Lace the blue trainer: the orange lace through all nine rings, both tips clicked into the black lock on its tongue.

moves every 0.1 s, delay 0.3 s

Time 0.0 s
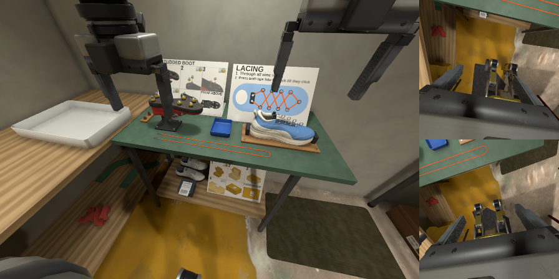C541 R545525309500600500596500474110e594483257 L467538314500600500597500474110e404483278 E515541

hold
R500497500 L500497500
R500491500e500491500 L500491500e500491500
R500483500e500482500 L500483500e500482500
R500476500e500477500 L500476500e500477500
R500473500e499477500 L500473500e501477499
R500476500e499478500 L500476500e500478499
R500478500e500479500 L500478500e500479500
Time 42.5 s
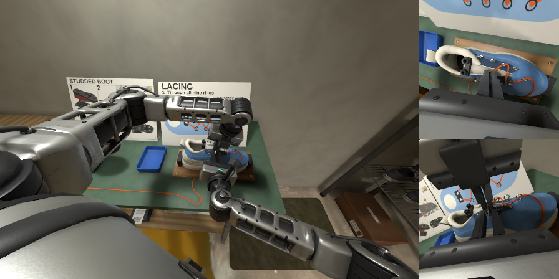C545 R507607338497523597596528496013e573585252 L507607344472594522596529496003e451551329 E528545

hold
hold
hold
hold
hold
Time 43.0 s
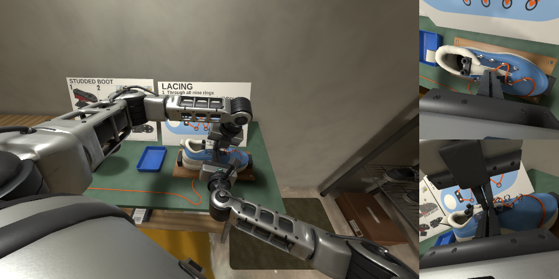C545 R507607338497523597596528496003e573585252 L507607344473594522596529496003e450551329 E528545

L499500500500500500510
L499500500500500500509
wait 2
R500500498 L501497500
R499501495 L501491501
R499501493499499500500 L500488500e500491502
R499500492 L500489497500499500500e499488503
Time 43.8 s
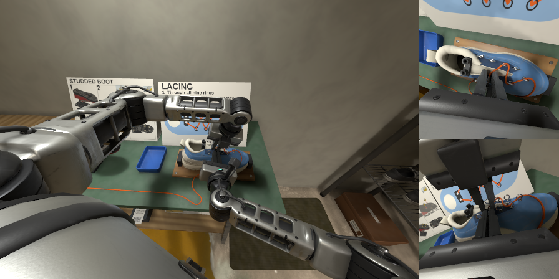C545 R507607338497523597596528496003e573586252 L507607344473594522596529496012e450551329 E528545

R499499491497498499500 L499492492499498499500e499488503
R498498491496496499500 L499494486498497499500e498490502
R501497492490491497500 L500500483495493497500e497493501
R506497491480484494500 L502511485491486494500
R507495491479483493500e531471510 L503515489491486494500
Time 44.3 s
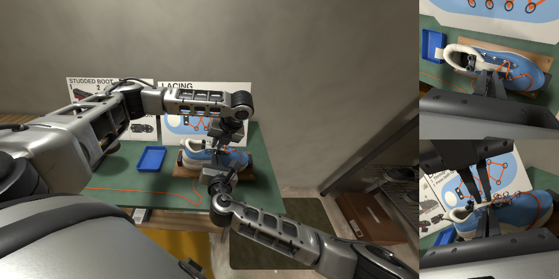C545 R507606334494527596596527498003e575585251 L507601341473594520596528498012e450545330 E528545

R504495493487489496500e518484503 L503510493494491496500
R502498495495495499500e507497499 L502504496498497498488
R501499498e502501499
L500500500500500500500
L500500500
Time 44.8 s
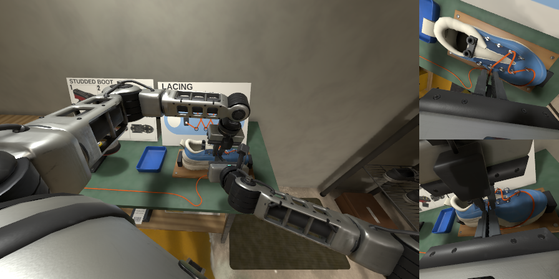C545 R509605330478550583597521513003e587576253 L508606336479598505597521512004e448548330 E528545

hold
hold
R500500500500500500510
R500500500500500500507
hold
hold
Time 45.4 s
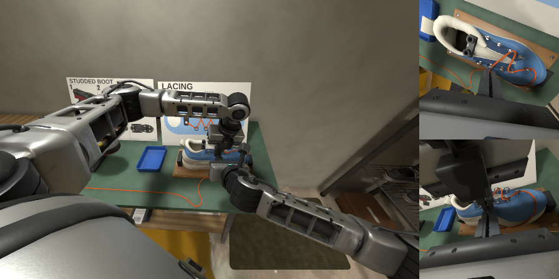C545 R509604330478551583597521513005e587576253 L508606336479598505597521512003e448548330 E528545

R501499493 L501499493
R503498480499500499500 L503498482
R505497470 L504497472500500499500
R505496467500500499500 L505496469
R505496467 L505496469499500499500
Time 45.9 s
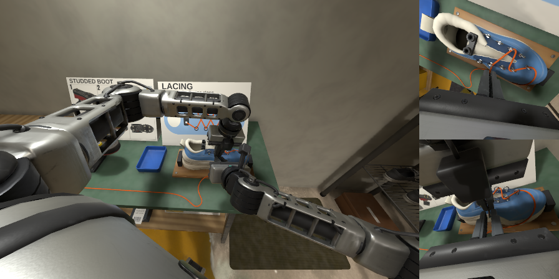C545 R510604326478551583597521513010e588577251 L509606332479598505597521512003e449548330 E528545

R505496467500500499500e510503487 L505497469
R505496467e509501488 L505497468499500499500e509498501
R505496467500500499500 L505496468e511492502
R505497467500500499500 L505495469499499499500e513494501
R505496467500500499500 L505495469499499499500e512497501
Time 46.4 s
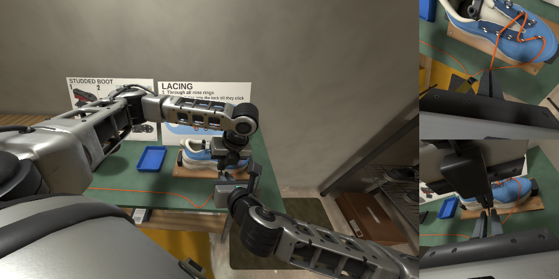C545 R513602309479552583597519513010e594579244 L511604316480598505597519512003e452550330 E528545

R502487478498500499500 L503486480497500499500e507486503
R497472499495500499500 L500470502494500499500e494475505
R492466517493500500500 L497464525492500499500
R490469526491500500500 L494470541492500498500
R491474529491500500500 L494479549493500496500
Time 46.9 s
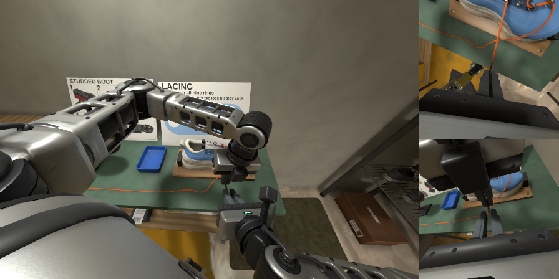C545 R514595297479554581598518513010e596579242 L513597306482598501598518512003e455543331 E528545

R491477530492500500500 L495484552493500495500
R491483532492500501500 L497489553493500495500
R490491535491500501500 L499496554493501495500
R490499538491500501500 L502504554493501495500
R491506541492500501500e482488517 L504511552493501494500
